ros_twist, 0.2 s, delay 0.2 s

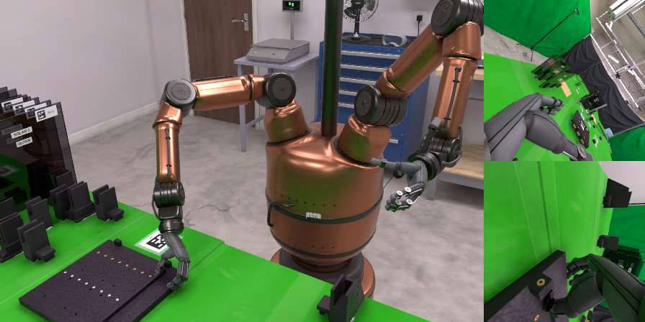R 618 -149 21, 64 -18 -75, 2 98 -21, 51, tips 13 7 105, 17 71 105, 4 70 105, -10 65 102. L 456 325 357, 71 -68 17, -69 -63 36, 81, tips 13 10 103, 18 -89 104, 3 -89 105, -11 -90 102. Camera 1243 542 768, -74 -52 -42, -56 83 -4

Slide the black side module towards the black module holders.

right_twist: {linear: {x: -0.156, y: 0.023, z: -0.001}, angular: {x: -0.01, y: 0.00, z: -0.07}}
right_gripper: {position: 0.037}
right_thumb: {thumb_x: 0.000, thumb_y: 0.000, thumb_z: 0.000}
right_index: {index_x: 0.000, index_y: 0.000, index_z: 0.000}
right_middle: {middle_x: 0.000, middle_y: 0.000, middle_z: 0.000}
right_ring: {ring_x: 0.000, ring_y: 0.000, ring_z: 0.000}
left_twist: {linear: {x: 0.000, y: 0.000, z: 0.000}, angular: {x: 0.00, y: 0.00, z: 0.00}}
left_gripper: {position: 0.081}
left_thumb: {thumb_x: 0.000, thumb_y: 0.000, thumb_z: 0.000}
left_index: {index_x: 0.000, index_y: 0.000, index_z: 0.000}
left_middle: {middle_x: 0.000, middle_y: 0.000, middle_z: 0.000}
left_ring: {ring_x: 0.000, ring_y: 0.000, ring_z: 0.000}
